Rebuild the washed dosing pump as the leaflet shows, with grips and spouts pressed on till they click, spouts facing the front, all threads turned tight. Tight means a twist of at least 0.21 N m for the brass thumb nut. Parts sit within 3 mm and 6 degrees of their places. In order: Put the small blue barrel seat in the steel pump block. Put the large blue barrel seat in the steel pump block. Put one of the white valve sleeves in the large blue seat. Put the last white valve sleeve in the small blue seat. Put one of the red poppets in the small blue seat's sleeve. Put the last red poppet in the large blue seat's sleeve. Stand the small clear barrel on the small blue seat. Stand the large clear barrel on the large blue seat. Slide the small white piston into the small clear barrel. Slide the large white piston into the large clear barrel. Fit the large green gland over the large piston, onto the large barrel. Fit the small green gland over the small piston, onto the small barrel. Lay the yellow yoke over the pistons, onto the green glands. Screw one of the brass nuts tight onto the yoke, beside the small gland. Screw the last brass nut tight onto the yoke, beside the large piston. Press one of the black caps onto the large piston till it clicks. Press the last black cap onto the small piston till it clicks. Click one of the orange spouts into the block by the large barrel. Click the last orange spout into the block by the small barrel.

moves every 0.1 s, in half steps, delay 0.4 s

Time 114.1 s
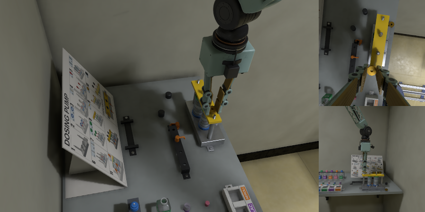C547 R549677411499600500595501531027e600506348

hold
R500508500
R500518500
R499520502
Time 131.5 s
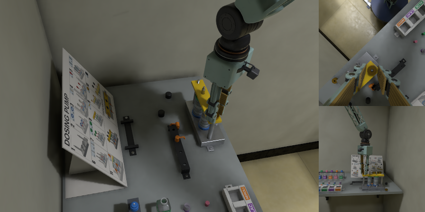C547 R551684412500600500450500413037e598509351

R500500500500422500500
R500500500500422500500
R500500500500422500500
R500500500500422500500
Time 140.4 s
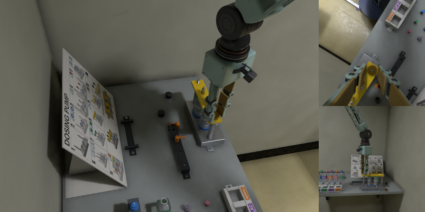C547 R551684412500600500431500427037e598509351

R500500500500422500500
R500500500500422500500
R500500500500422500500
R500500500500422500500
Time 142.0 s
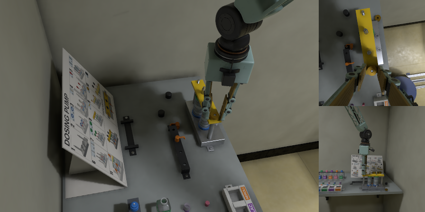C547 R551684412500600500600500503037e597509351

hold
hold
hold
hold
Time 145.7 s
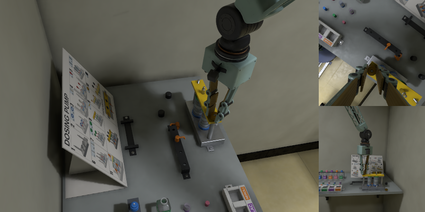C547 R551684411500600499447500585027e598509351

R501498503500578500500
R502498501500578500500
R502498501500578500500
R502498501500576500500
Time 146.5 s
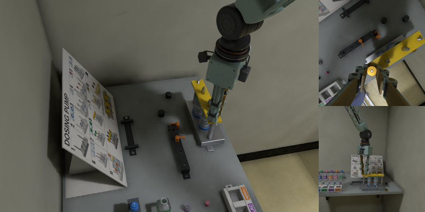C547 R551684412500600500564500577027e598509351

R502498501500498500510
hold
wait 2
R498500499500490500500
R498500499501460498500
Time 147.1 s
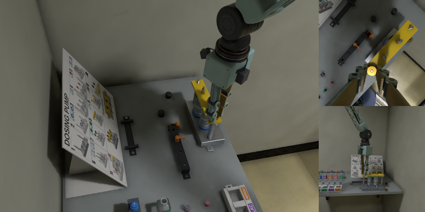C547 R551684412500600500567500574027e598509351

R500500500501432498500
R500500500500422500500
R500500500500422500500
R500500500500422500500
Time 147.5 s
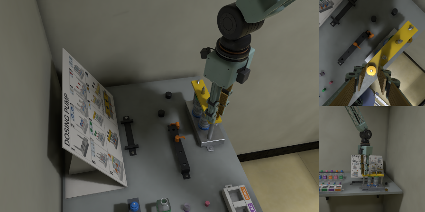C547 R551684412500600500562500579037e598509351

R500500500500422500500
R502500501500422500500
R500500500500422500500
R500500500500422500500
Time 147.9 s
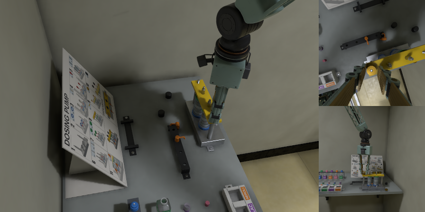C547 R551684412500600500507500600037e598509351

R500500500500422500500
R500500500500424500500
R500500500500422500500
R500500500500422500500
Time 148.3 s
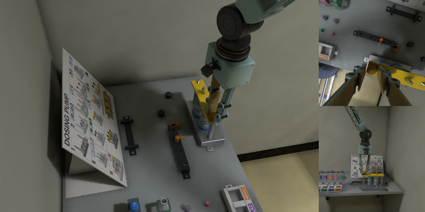C547 R551684412500600500449500586037e598509351

R500500500500422500500
R500500500500422500500
R500500500500422500500
R500500500500422500500
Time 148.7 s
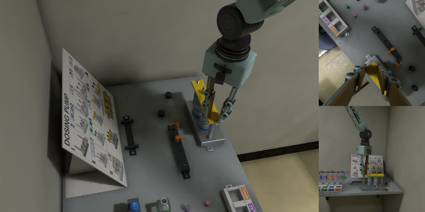C547 R551684412500600500409500542037e598509351

R500500500501422498500
R500500500501422498500
R500500500500422500500
R500500500500422500500
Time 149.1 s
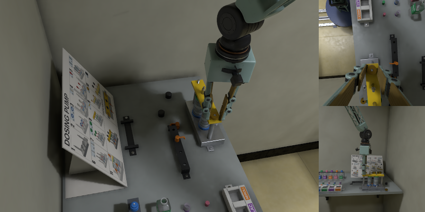C547 R551684412499600500401499483037e598509351

R500500500500420500500
R500500500500420500500
R500500500500420500500
R500500500500418500500
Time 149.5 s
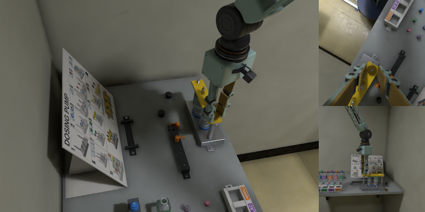C547 R551684412500600500428500430037e598509351

R500500500500418500500
R500500500500422500500
R500500500500422500500
R500500500500422500500
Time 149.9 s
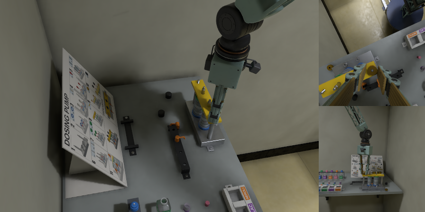C547 R551684412500600500483500402037e598509351

R500500500500422500500
R500500500500422500500
R500500500500422500500
R500500500500422500500
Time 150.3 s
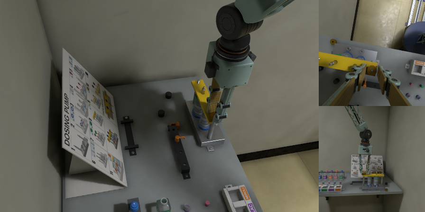C547 R551684412500600500549500413037e598509351

R500500500500422500500
R500500500500422500500
R500500500500428500500
R500500500500456500500
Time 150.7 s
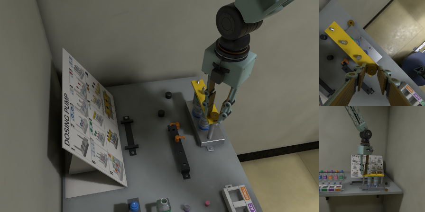C547 R551684412500600500590500457037e597509351

R500500500500486500500
hold
R500500500500500500481
hold
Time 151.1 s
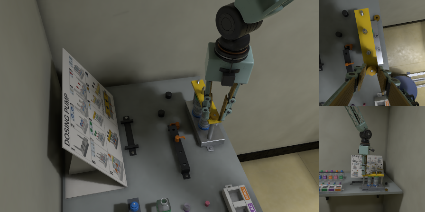C547 R551684412500600500600500503037e597509351

hold
hold
R500500500500506500500
R500500500500534500500
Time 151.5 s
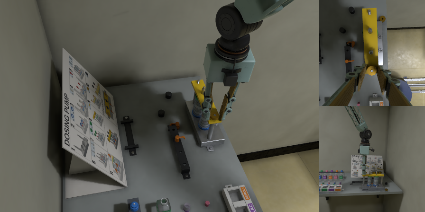C547 R551684412500600500600500505028e597509351

R500500500500566500500
R500500500500578500500
R500500500500580500500
R500500500500580500500
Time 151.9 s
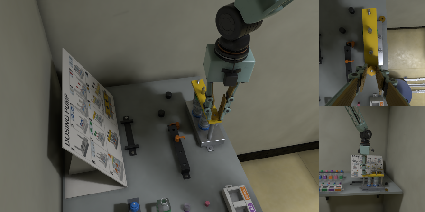C547 R551684412500600500600500500027e597509351

R499498502500580500500
R499498502500578500500
R499498502500578500500
R499498502500578500500
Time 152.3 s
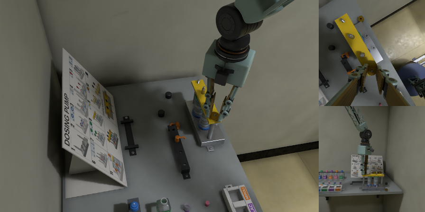C547 R551684412500600500583500444027e598509351

R499498502500580500500
R499498502500580500500
R499498502500580500500
R499498502500580500500
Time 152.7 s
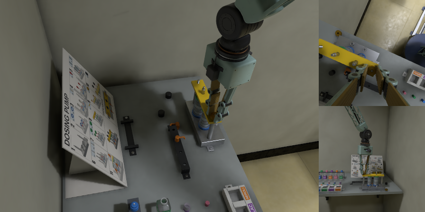C547 R551684411500600500536500407027e598509351

R498498503500578500500
R498498503500578500500
R498498503500578500500
R498498503500574500500
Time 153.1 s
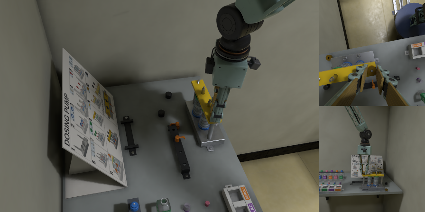C547 R551684411500600500468500405027e598509351

R498498503500558500500
R498498503502542501500
R499498504502534501500
R499498504502534501500
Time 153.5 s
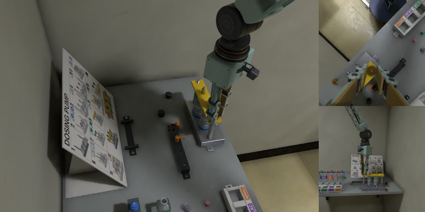C547 R551684411500600499425500434027e597510351

R499498504500536500500
R499498502500538500500
R499498502500538500500
R501498503502538501500
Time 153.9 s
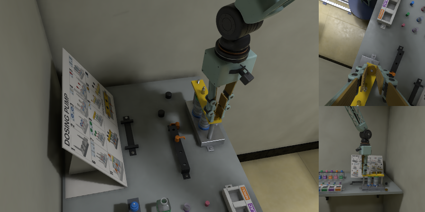C547 R551684411500600499408500461027e598509351

R502498501502538501500
R500498500500538500500
R500498500498538499500
R500498500500532500500
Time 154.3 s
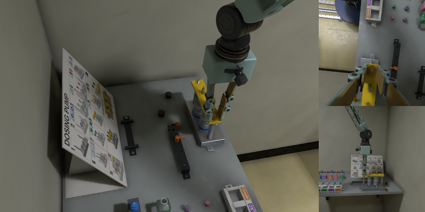C547 R551684412500600500401500490028e598509351

R500498500500518500500
hold
hold
R500500500500500500510
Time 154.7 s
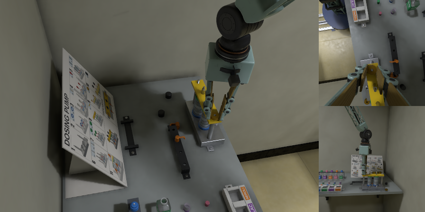C547 R551684412500600499401500514029e598509351

R500500500500500500508
hold
hold
hold
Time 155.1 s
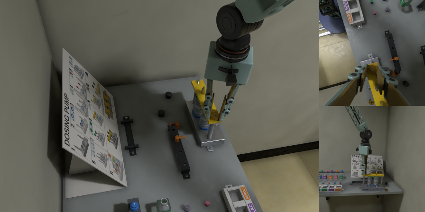C547 R551684412500600499402500518029e598510352

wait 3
R501476503500496500500
R499456509500486500500
R501456520500466500500
R502472533500450500503
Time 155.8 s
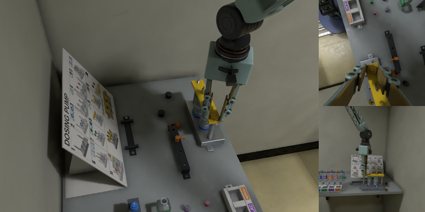C547 R551684412500600499402500518037e598510351

R502482536500444500503
R502486536500442500500
R501492537501440498500
R503496538501440498500
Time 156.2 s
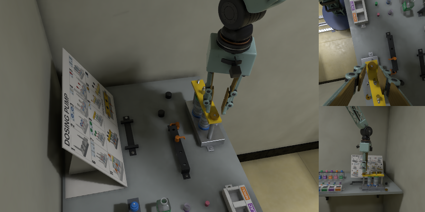C547 R551676415500600500400500500037e601507350

R502496536500442500500
R501498537502442501500
R501500537502442501500
R502500536502442501503
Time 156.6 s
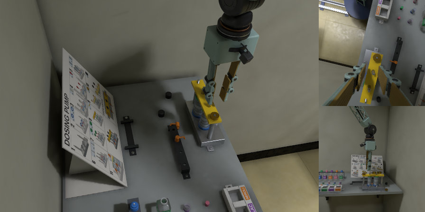C547 R552674423500600499410500456040e601509353

R504504537502442501500
R501504537503442499500
R501506537503442499500
R501510537503442499500
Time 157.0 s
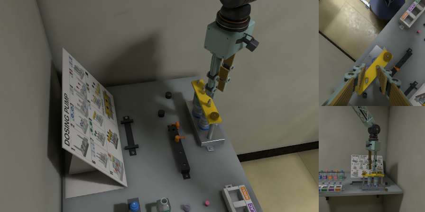C547 R552673432500600499443499418040e602512358

R504512537502442501500
R502510536502442501500
R502510536500440500500
R499512536501442498500
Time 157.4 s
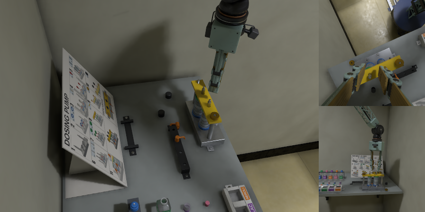C547 R553675440500600499485500401043e601516363

R501512537503442499500
R502510536502442501500
R504510537502442501500
R501512537502442501500
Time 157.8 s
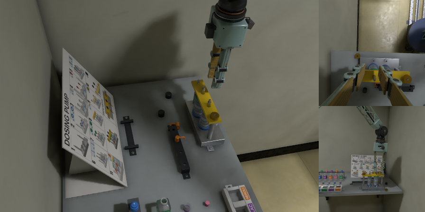C547 R553677447500600499525499403043e600520369

R502526536502442501500
R501544534502446501500
R501572527502456501500
R501596523502466501500
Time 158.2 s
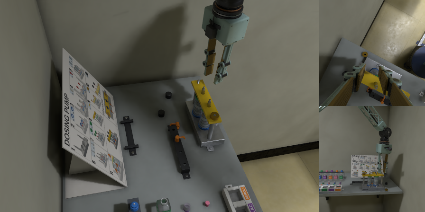C547 R554679456500600499569499427043e600525374

R502606518504472501500
R503600517504474501500
R502576511503480502500
R500552510502486501500
